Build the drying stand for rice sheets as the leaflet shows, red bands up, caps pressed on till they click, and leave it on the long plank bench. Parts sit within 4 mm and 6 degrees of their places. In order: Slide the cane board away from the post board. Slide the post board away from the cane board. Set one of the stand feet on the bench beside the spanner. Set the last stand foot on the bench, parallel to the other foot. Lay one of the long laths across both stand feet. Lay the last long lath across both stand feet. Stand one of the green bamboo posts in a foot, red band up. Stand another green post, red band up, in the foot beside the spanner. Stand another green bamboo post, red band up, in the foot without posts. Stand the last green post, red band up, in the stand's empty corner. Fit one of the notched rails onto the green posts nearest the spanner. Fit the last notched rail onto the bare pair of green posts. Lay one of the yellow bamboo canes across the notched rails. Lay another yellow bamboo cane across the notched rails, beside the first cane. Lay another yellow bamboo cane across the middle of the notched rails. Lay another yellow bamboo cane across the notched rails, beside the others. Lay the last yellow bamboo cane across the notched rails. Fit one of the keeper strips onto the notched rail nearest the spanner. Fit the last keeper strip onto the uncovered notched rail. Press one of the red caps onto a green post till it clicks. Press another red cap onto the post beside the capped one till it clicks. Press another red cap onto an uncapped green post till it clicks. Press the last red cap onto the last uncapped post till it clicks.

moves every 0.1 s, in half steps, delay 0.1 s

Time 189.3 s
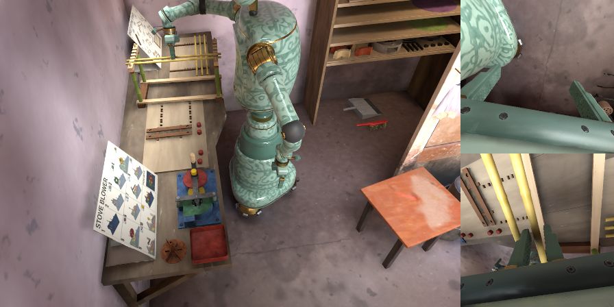C547 R412742651502597475494525597021e452702723 L544849527492600505506506400110e550730489

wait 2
R500478506500502500500
R500460515500504500500
R497466526501514498500
R493486540503528495500
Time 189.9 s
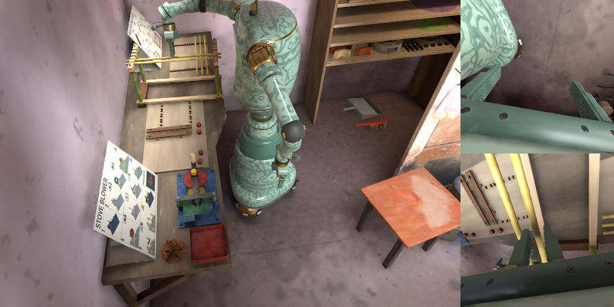C547 R412737653501597475497525597021e452700724 L544849527492600505506506400110e550730489

R491508559505534496500
R489524574507534496500
R490536583507534496500
R491542586505534496500
